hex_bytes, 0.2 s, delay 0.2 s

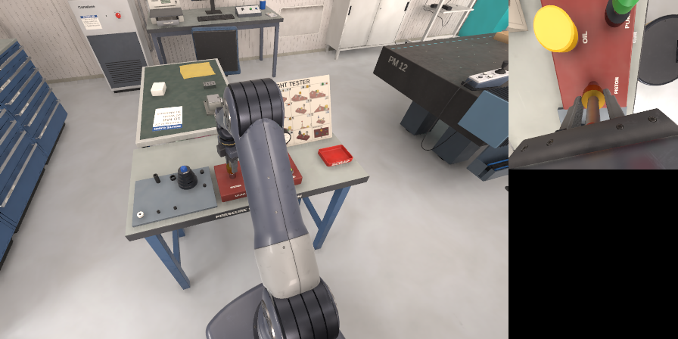R -88 643 620, -1 100 1, 50 1 -86, 39. Camera 1552, 0 73 68, 100 0 0

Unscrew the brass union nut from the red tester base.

8068048058007F454DBB4
